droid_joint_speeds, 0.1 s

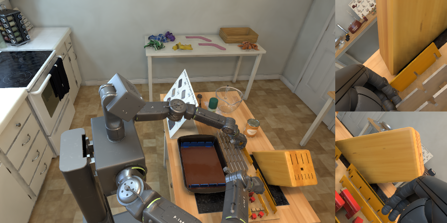R joints 114 62 -122 116 51 -50 70, 561 -254 1063, 17 1 -99, 99 3 17, 13, tips 12 27 104, 20 52 105, 5 52 105, -8 33 55, -18 33 50. L joints 84 3 -105 36 82 -42 29, 725 37 953, -1 0 -100, -97 22 1, 6, tips 12 -30 104, 20 -48 105, 5 -49 105, -8 -34 56, -18 -33 50. Torso joints 777. Base. Camera 41 -575 1894, 27 72 -64, 94 -33 3

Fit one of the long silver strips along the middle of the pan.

[0.00, 0.00, 0.00, 0.00, 0.00, 0.00, 0.00, 0.84, 0.000, 0.000, 0.000, 0.000, 0.000, 0.000, 0.000, 0.000, 0.000, 0.000, 0.000, 0.000, 0.000, 0.000, 0.000, 0.00, 0.00, 0.01, -0.01, 0.00, 0.00, -0.01, 0.92, 0.000, 0.000, 0.000, 0.000, 0.000, 0.000, 0.000, 0.000, 0.000, 0.000, 0.000, 0.000, 0.000, 0.000, 0.000, 0.000, 0.000, 0.000, 0.00]
